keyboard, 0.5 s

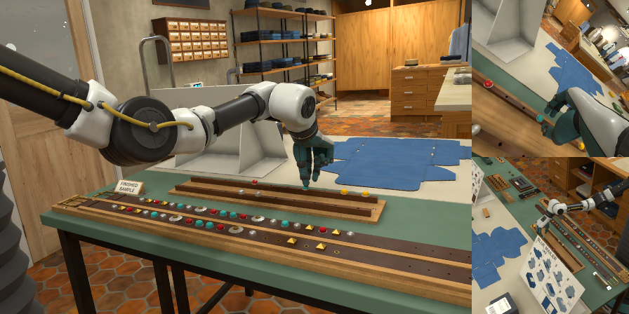R 144 290 800, 1 100 3, 51 -3 86, 20, tips 15 29 124, 24 64 125, 6 64 125, -10 40 66, -21 39 60. Base. Camera 343, -3 27 96, 100 10 0

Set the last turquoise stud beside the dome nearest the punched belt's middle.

> a1 f1 w1
